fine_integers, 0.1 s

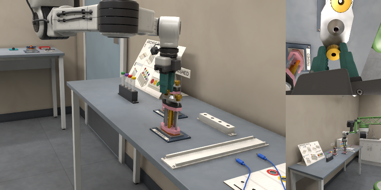R 708 -137 994, 0 0 -100, -93 -36 0, 23. Base. Camera 188 -1089 1277, 39 88 -27, 92 -40 3
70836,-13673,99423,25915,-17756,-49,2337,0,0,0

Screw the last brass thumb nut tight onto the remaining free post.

70858,-13689,99488,25260,-18680,-47,39,0,-2,-2
